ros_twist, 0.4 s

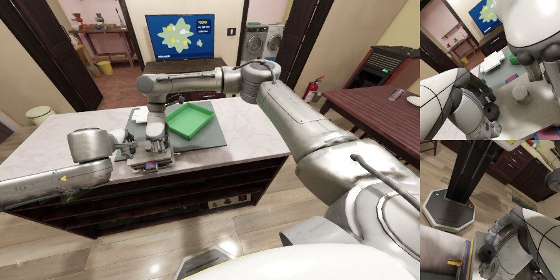R 576 29 125, 15 -1 -99, -89 42 -15, 40, tips 14 22 133, 26 79 135, 6 78 134, -11 45 62. L 587 163 125, 15 -1 -99, -99 0 -15, 40, tips 14 -22 134, 26 -78 135, 6 -79 135, -11 -46 62. Base. Head -19 46. Camera 134 -24 570, 66 -22 -72, -32 -95 0

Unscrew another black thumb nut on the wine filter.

right_twist: {linear: {x: 0.002, y: -0.001, z: -0.001}, angular: {x: 0.29, y: -0.02, z: -1.86}}
right_gripper: {position: 0.043}
right_thumb: {thumb_x: 0.002, thumb_y: 0.003, thumb_z: 0.002}
right_index: {index_x: 0.000, index_y: 0.000, index_z: 0.000}
right_middle: {middle_x: 0.000, middle_y: 0.000, middle_z: 0.000}
right_ring: {ring_x: 0.001, ring_y: -0.001, ring_z: 0.013}
left_twist: {linear: {x: -0.002, y: 0.002, z: 0.000}, angular: {x: 0.30, y: -0.03, z: -1.85}}
left_gripper: {position: 0.044}
left_thumb: {thumb_x: 0.000, thumb_y: 0.000, thumb_z: 0.000}
left_index: {index_x: -0.001, index_y: 0.003, index_z: 0.001}
left_middle: {middle_x: 0.001, middle_y: 0.002, middle_z: 0.002}
left_ring: {ring_x: 0.000, ring_y: 0.002, ring_z: 0.013}
cmd_vel: {linear: {x: 0.000, y: 0.000}, angular: {z: 0.000}}
head: {pan: 0.00, tilt: 0.00}
